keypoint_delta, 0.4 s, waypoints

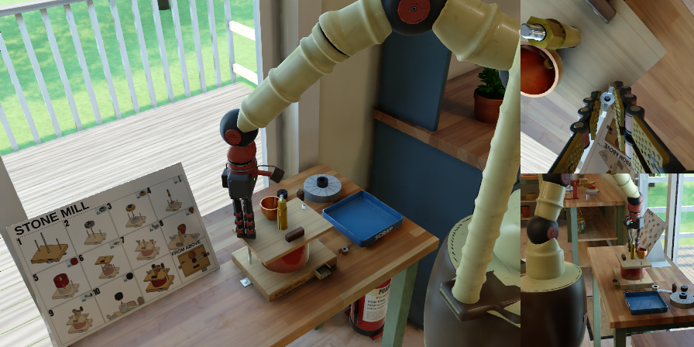R -70 739 850, -1 100 0, -17 0 -98, 17. Camera 892, -3 56 83, 100 5 0

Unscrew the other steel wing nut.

R501500499473499486525500516
